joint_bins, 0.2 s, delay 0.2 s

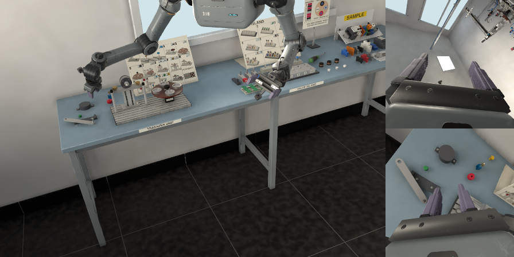R joints -1 33 26 78 -40 -99 -81, 310 -682 980, -35 -47 -81, -93 9 34, 38. L joints -37 9 6 126 0 17 36, 422 290 1199, 96 -6 28, 18 90 -40, 94. Torso joints 618. Base. Camera 1673 647 1871, -74 -40 -55, -42 90 -9

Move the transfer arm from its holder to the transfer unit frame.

129 128 128 128 128 128 128 103 129 128 128 128 128 128 128 255 128 118 94 128
